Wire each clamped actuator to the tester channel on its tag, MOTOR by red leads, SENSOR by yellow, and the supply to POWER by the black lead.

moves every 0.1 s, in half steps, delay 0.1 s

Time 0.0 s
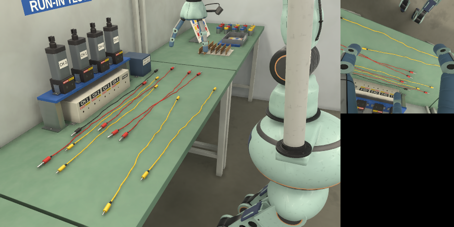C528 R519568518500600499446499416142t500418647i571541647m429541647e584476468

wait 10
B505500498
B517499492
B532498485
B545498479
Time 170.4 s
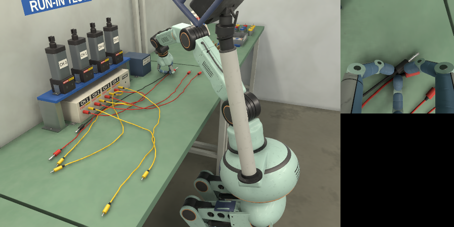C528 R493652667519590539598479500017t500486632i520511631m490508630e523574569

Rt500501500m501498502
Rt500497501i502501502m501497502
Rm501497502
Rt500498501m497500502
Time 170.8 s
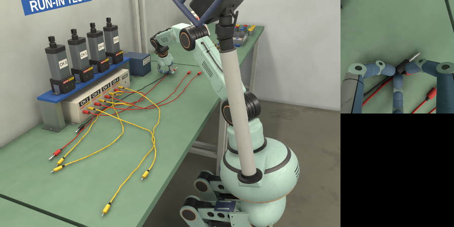C528 R493653666519590539598480500015t500487631i521512630m493506630e523574569

R499518502t500501500i498499501m499498500
R499510502t500502500i497498500m500498499
R501498502
R501486502i497498500
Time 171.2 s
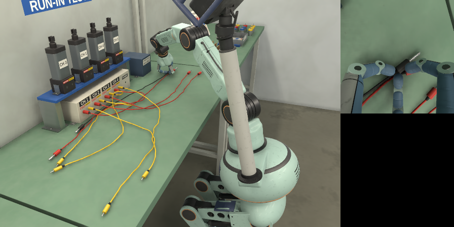C528 R493652667519591538598479501014t500487631i520511630m493506630e523574569

R500472500
R501458498i500500501m501499500
R500454500m500499500
R500472500t500501500
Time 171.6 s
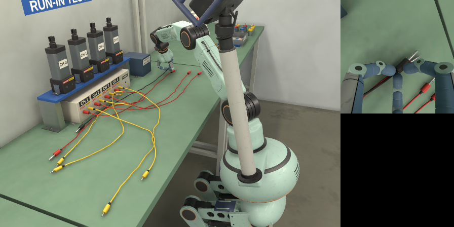C528 R493645667519591538598480501013t500488631i519510631m493505631e524572568

Rm501499500
hold
hold
R499486498498492499500t500503499i497499499m503497498
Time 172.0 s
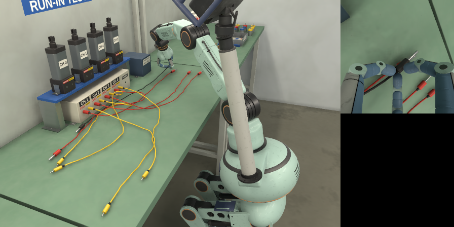C528 R493643667519591538598479501013t500488631i519511631m492505631e524572568

R497472495494482500500t500505498i494497497m506496496
R497470489487468500500t500505497i494497497
R496476484483452501500t500505497m507495495
R496484484484446504500t500506497i495497498m509493494
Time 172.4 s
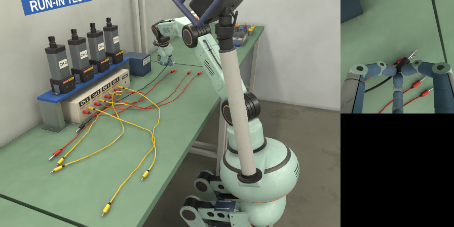C528 R492638664510594533595481526007t500490631i514508629m493506632e526569567

R494490484488444505500t500508496i495497498m510492492
R494498484492442506500t500509495i493496497m512491490
R494500484496442507500t500511493i493496496m514489487
R494500484498444508500t500512492i493496496m515487485
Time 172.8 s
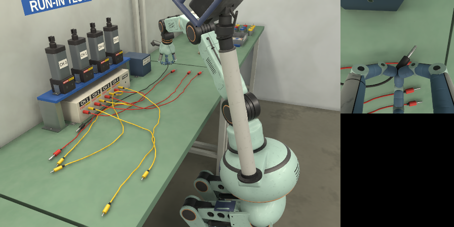C528 R490637660492596528576487564002t500491631i509504626m495507632e530565564

R494500484502442509500t500513491i492496495m516486484
R494500484508444509500i492497496m516486484
R494500484512442508500t500512492
R496498486517444507500
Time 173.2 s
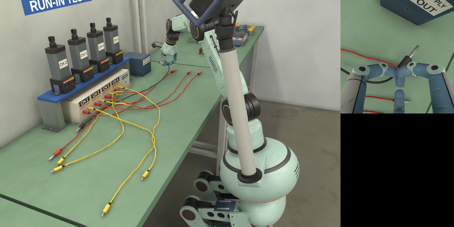C528 R488637657474593526543487589000t500493631i509503626m497508633e534561561

R493500488520448508500
R481512494517460507500t500513491i491497495m516484483
R467524505513472504500t500512492i493498497m514485485
R462534514508484502500t500509494i495500499m512487488
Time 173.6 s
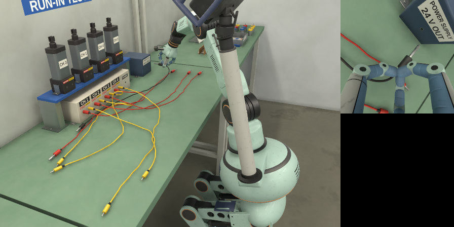C528 R484639656462588528515477596000t500493632i509503627m497508633e535560559

R464530514t500510493i495499498
R479518508m512486487
R493506502500500500500
hold
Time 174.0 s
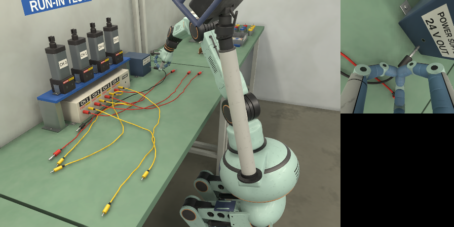C528 R479643658461588527513476596000t500493633i509503627m497508634e533563562

hold
R490500505497502495500
R481500509496506493500
R481500509
R486500506499502498500
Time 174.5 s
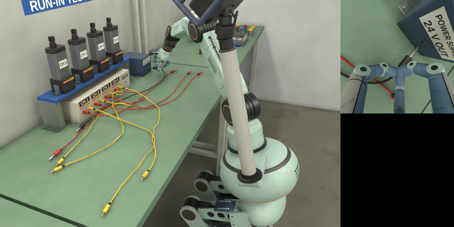C528 R476643659464589527514477596000t500493633i509503627m497508634e531565564

R488500505
R488500505
hold
R498500501
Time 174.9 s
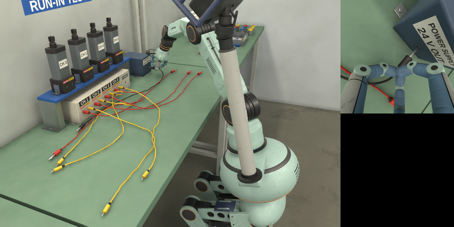C528 R474643660465590526514477596000t500493633i509503627m497508634e530567566

hold
hold
R493500502502500501500
R486500504503500505500
R483500507505500512500
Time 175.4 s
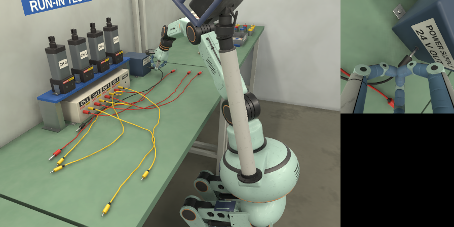C528 R473643661464589527514477596000t500493633i509503628m497508634e529567566

R483498507507500517500t500511492i493499497m513486486
R481498507507500517500t500512491i492498495m515485484
R481500509506500514500t500514490i490497494m517484482
R478500510t500514489i490496493m517484481
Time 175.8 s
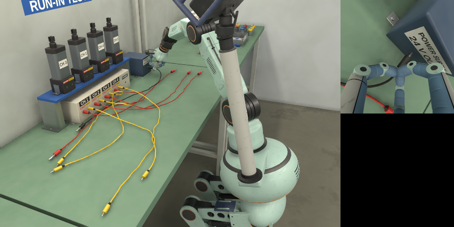C528 R470643662455584531517474595000t500493633i509503628m497508634e530566565

R476500511
R479502508501500502500
R488500507
hold
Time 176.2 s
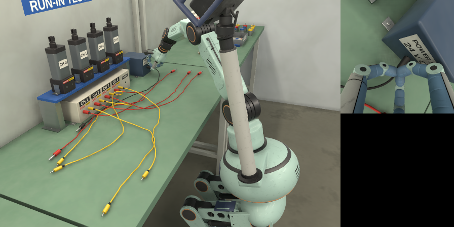C528 R467643663453582532518474595000t500493632i508502628m497508634e530567566

hold
R495500503t500512491i492498494m516487483
R502500501t500502495i498502499m505493491
R502500501t500491500i506506504m492501497
